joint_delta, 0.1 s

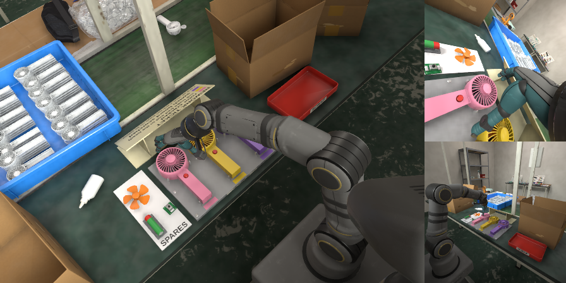R joints -6 7 4 104 26 35 -41, 510 132 93, 2 2 -100, 83 55 3, 81, tips 13 -23 96, 18 98 99, 3 99 100. Torso joints 334. Base. Camera -3 350 922, 47 -31 -83, -66 -74 -10

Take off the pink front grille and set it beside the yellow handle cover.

R514569519440548509411500t500509504i500493502m500496501 B500500500
